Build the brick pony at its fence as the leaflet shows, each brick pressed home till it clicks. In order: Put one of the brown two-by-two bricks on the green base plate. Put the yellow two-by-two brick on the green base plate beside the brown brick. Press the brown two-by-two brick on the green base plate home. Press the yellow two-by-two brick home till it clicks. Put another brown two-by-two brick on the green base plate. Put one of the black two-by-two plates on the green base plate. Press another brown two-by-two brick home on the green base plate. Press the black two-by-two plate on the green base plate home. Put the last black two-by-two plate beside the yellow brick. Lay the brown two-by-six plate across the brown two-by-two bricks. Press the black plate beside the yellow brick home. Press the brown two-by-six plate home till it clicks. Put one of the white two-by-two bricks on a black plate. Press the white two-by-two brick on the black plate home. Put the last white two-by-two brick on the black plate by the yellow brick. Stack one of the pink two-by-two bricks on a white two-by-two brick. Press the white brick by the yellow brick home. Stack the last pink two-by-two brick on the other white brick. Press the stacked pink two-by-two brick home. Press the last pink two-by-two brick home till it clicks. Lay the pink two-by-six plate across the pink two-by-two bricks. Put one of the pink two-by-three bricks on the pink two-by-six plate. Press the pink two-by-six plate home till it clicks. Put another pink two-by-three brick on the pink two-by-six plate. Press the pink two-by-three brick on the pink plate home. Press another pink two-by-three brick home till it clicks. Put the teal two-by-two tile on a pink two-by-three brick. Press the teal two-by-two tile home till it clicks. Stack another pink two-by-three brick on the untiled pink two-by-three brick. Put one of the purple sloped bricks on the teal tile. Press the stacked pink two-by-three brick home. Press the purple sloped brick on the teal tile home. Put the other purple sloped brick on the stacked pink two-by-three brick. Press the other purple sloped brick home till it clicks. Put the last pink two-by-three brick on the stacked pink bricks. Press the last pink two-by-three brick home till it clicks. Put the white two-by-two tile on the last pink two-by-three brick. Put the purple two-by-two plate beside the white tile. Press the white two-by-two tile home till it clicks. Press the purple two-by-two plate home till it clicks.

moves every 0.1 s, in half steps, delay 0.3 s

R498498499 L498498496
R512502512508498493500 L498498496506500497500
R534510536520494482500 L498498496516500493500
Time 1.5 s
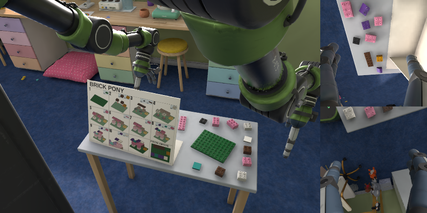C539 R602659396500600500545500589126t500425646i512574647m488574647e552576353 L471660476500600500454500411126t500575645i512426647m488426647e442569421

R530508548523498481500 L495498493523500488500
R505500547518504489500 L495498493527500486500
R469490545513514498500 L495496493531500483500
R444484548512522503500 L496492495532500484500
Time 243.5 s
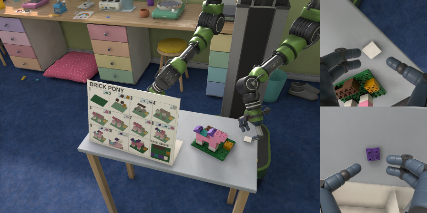C539 R483698479500600500599500486043t500470629i512530630m488529630e551610539 L587702439502600495533495406043t500531630i512471631m488471631e645608501

L502522501t500495500i500505500m500505500
Lt500495500i500505500m500505500
Lt500495500i500505500m500505500
Lt500495500i500505500m500505500
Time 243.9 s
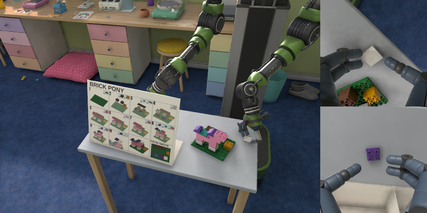C539 R483698479500600500599500487043t500470629i512530630m488529630e551610539 L587708439502600495533495406035t500527630i512474631m488475631e642607498

Lt500499499i500501499m500501499
L502502501t500496498i500503498m500503498
hold
Lm500504499
Lt500496499i500504499
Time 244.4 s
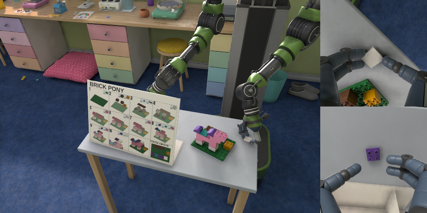C539 R483698479500600500599500486043t500470629i512530630m488529630e551610539 L587709439502600495533495406029t500523630i512478631m488477632e641607498

Lt500496498m500505498
hold
Lt500495498i500505498m500505498
hold
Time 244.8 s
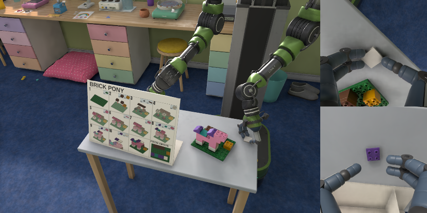C539 R483698479500600500599500487043t500470629i512530630m488529630e551610539 L587710439502600495533495406027t500522628i512478631m488477631e641607498

L502490501
L500470500
L490444494
L471418486500504500500
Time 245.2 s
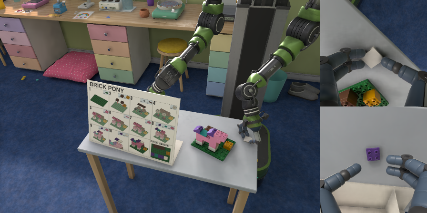C539 R483698479500600500599500487043t500470629i512530630m488529630e551610539 L587710439502600495533495406027t500522628i512478631m488477631e641607498

L451404476500508500500
L438398471500510500500
L428398465500510500500
L421402461500512500500
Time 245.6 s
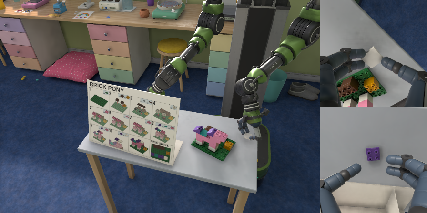C539 R483698479500600500599500487043t500470629i512530630m488529630e551610539 L584700438502600495532495406027t500522629i512478631m488478631e643608499

L416414458500512500500
L409426454500514500500
L409444454500514500500
L413464454500514500500
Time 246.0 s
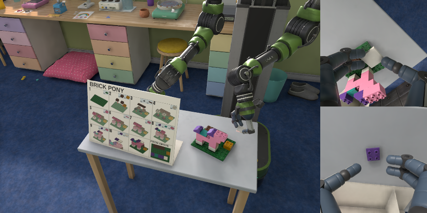C539 R483698479500600500599500486043t500470629i512530630m488529630e551610539 L572684431501600495526495404027t500522629i512478631m488478631e638606497

L429488463500510500500
L454510476499508502500
L477518489
L493514496
